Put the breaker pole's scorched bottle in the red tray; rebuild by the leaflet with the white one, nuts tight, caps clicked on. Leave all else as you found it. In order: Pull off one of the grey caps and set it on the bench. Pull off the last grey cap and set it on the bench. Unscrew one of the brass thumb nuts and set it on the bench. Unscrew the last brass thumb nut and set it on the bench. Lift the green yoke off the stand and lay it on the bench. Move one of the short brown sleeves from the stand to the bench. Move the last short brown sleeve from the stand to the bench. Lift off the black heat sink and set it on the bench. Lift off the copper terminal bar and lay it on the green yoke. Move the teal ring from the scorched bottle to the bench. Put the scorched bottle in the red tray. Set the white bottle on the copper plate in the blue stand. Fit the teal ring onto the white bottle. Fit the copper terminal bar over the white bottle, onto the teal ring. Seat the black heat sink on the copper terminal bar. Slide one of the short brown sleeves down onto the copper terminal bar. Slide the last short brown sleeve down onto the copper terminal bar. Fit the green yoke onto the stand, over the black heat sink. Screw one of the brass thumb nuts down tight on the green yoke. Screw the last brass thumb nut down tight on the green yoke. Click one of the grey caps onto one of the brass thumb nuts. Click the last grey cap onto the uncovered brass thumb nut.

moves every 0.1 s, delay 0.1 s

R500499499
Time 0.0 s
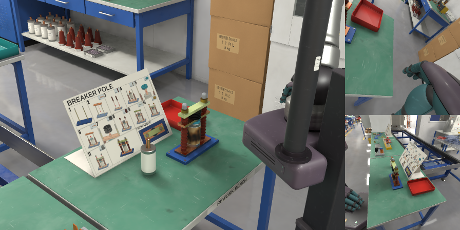C529 R618689616500600500458500591096t515488623i521606624m504606625r487607622l472604602e616555569

hold
Ri501500500r500489501l500498501
Ri502500500m501500500r500458494l502476507
Ri502500500m502500500r502437467l506446496
Rm502500500r503450448l507440468
Rl505463455
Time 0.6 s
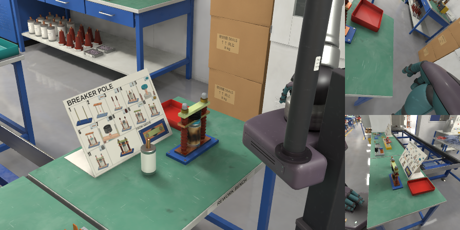C529 R618689616500600500458500591096t515488623i523605624m505606625r488561613l474576609e616555569

Rl501490465
Rl500500486
Rt500501500i500499500m500499500r500501495l500501494
R496499499500499500500t500512501i500485501m500488500
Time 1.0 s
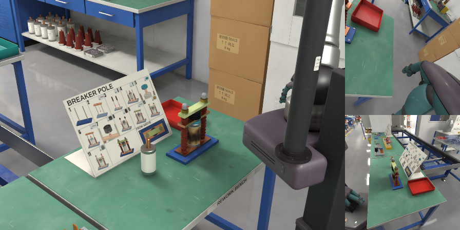C529 R618689616500600500458500591096t515488623i523606624m506606625r490539571l478539563e616555569

R488498500500498500500
R473495502500496500500t500514501i501487500m500488500
R457492504500494500500t500512500i501489500m500488500
R444489505500492500500t500513500i500488500m500488500
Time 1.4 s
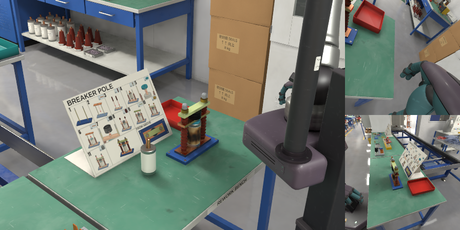C529 R615689616500600500456500590077t515501624i523590625m506594625r490540566l479539560e614554569

R436488506500491500500t500512500i500488500m500488500
R433487506501490500500t500511500i500489500m500488500
R432487506500490500500t500509500i500495500m500490500
R432486506500490500500t500502500i500497500m500495500
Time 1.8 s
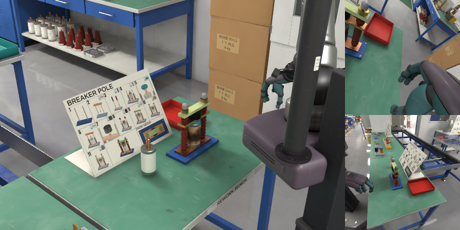C529 R593685619500600500447500585043t515517624i524574625m506576625r490540566l479539560e604551566

R432486507500490500500t500503500m500497500
R431487507500490501500t500503499i500497499m500498499
R431487507500490501500t501514498i499492499m500493498r500500497l500500498
R431486507501490501500t500505499i500497499m500497499r500500499l500500499
